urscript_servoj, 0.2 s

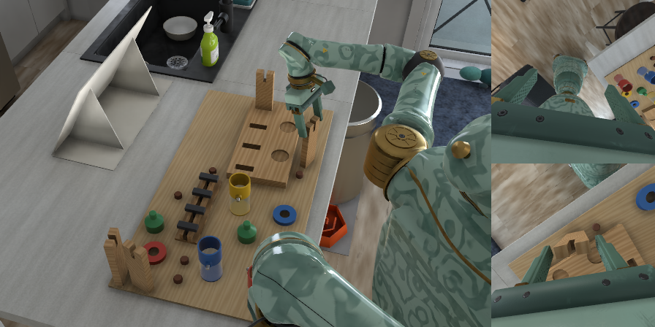R joints 98 142 -91 111 -134 134 -20, 29 -584 1058, -14 23 -96, 86 52 0, 70. L joints 135 15 -101 81 -92 119 -156, 435 49 1297, 0 0 -100, 0 -100 0, 110. Torso joints 381. Base. Camera 599 312 1983, -28 -64 -71, -92 40 0
servoj([1.7065, 2.4715, -1.5803, 1.9304, -2.3313, 2.3318, -0.3576]) # right
rq_move(94) # right
servoj([2.3625, 0.2635, -1.7701, 1.4176, -1.6040, 2.0707, -2.7190]) # left
rq_move(0) # left
set_torso([0.381])
set_base([0.000, 0.000, 0.0000])

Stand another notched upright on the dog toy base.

servoj([1.7149, 2.4726, -1.5932, 1.9315, -2.3338, 2.3201, -0.3503]) # right
set_base([0.000, 0.000, 0.0004])
